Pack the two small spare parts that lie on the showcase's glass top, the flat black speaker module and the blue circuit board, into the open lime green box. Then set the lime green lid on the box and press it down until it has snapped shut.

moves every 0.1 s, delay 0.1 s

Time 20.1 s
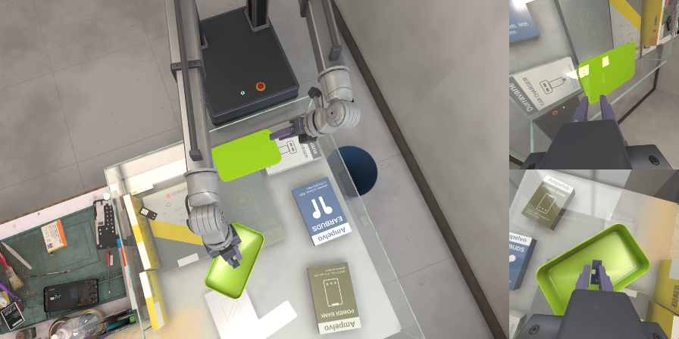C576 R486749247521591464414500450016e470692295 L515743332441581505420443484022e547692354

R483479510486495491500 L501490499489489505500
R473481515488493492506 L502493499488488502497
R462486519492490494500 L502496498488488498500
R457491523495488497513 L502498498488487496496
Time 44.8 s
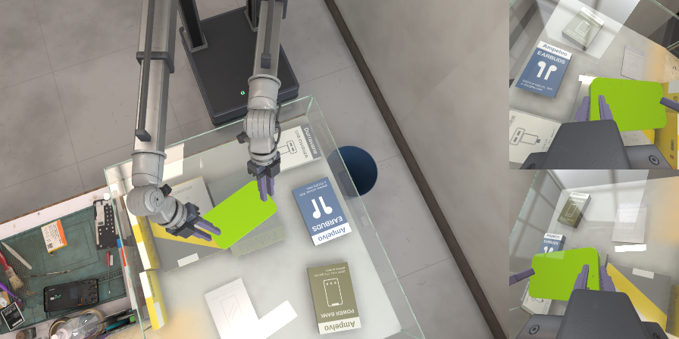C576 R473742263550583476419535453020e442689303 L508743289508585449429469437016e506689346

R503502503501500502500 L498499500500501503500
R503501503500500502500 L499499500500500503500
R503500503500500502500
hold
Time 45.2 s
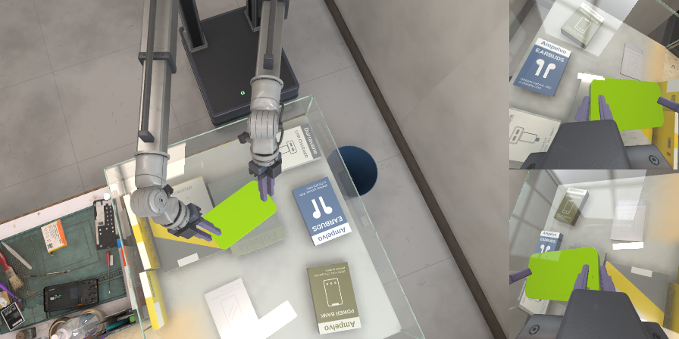C576 R473743263546585476418532453020e444689303 L508743289505586449430467437016e507689346

L498498500
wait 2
R502498502501499499506 L500498500500501501508
R501498501 L501498501
hold
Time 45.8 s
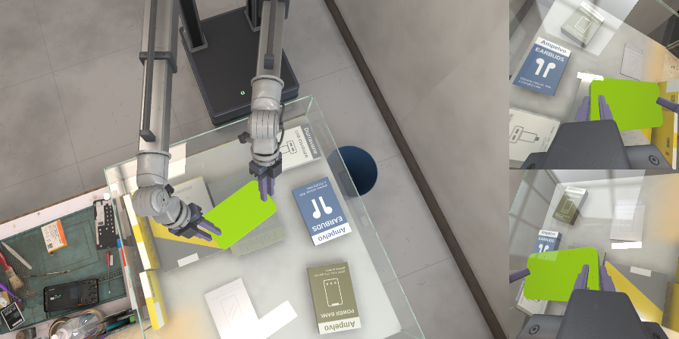C576 R473743263546586477418531453020e444689303 L508743289505586449430467437016e508689346

R501498501500500500500 L501498501
R500498501
hold
hold
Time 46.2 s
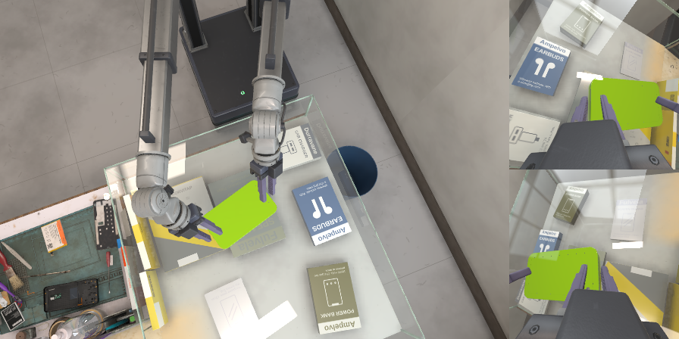C576 R473743263546586477418532453026e444689303 L508743289504586449430466437024e508689346

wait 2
R500500501 L500500502
R500504501e500506500 L500504501e500506501
R501507501e500510500 L500508501e500510501
R501507501e500509500 L501507501e500509500
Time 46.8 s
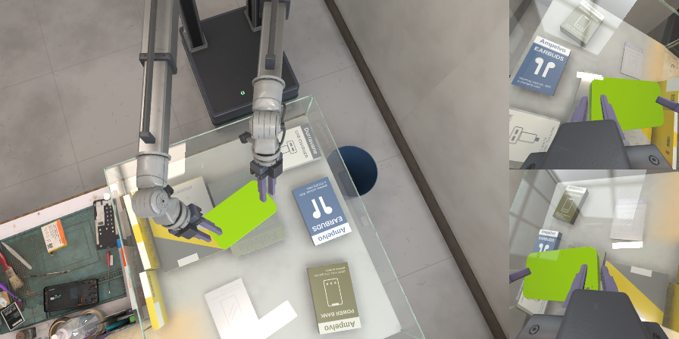C576 R473744263546586477418532453026e444690302 L508744289504586449430466437024e508690346

hold
hold
hold
R501503500 L500504500
R501499500e503496501 L500500500e499496498
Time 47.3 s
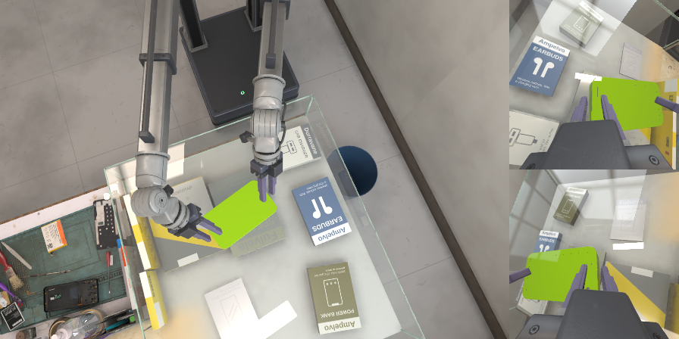C576 R472744263548585476418533453027e443692302 L508745289503585447430464438025e509692347

R501492500e503488501 L500492500e498488498
R501481500e502481501 L501482500e499481499
R501471501e499476502 L501471501e499476501
R501465502e497474503 L501466502500500500500e499474504
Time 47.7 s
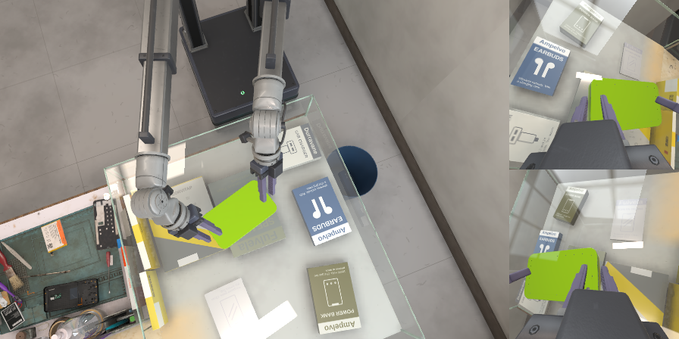C576 R473742262547585477418532453026e443688302 L508742289504586449430466437024e508688346

R500467502e497475502 L500467502e499475504
R500469501e498476502 L500469501e499476502
R500472501e501476500 L500473501e499476499
R501479501e503478498 L501479501e500478495
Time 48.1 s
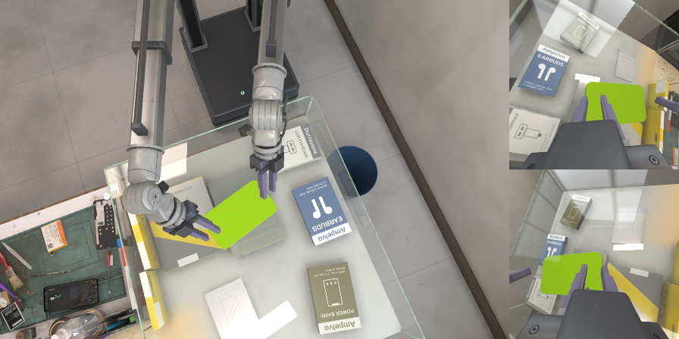C576 R473730263548585477418533452026e443675303 L508730289504585447430465438024e508675347

R501488501
hold
hold
hold
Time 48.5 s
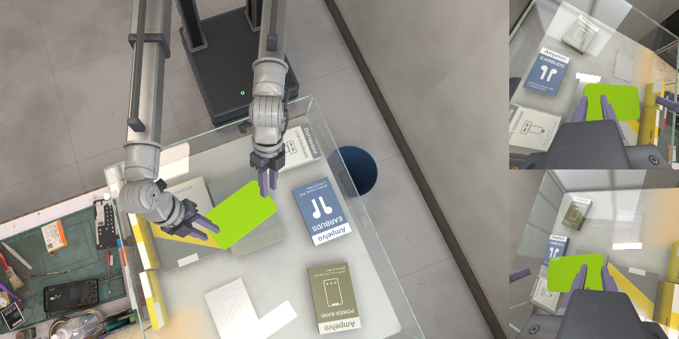C576 R473726263546586477418532453026e444672302 L508726289504586449430466437024e508672346

hold
R495498497500500500518 L506498505500500500519
R489498493500500500536 L512498510500500500537
R485498490 L516498513
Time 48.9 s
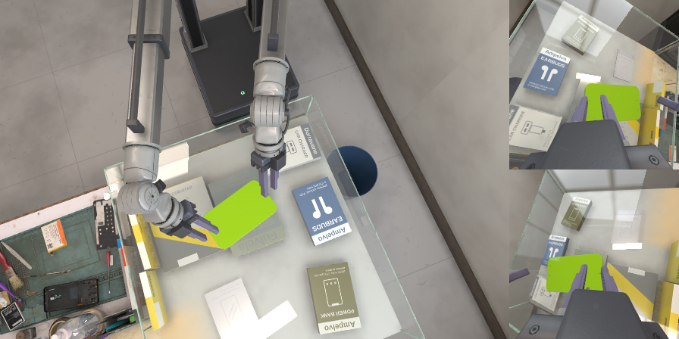C576 R470726261547586477418532453026e442672301 L511726291504586449430466437024e510672348

R485498490500500500540 L515498513500500500540
R485498490500500500540 L515498512500500500540
R487498490500500500537 L515498511500500500537
R492498494 L510498508
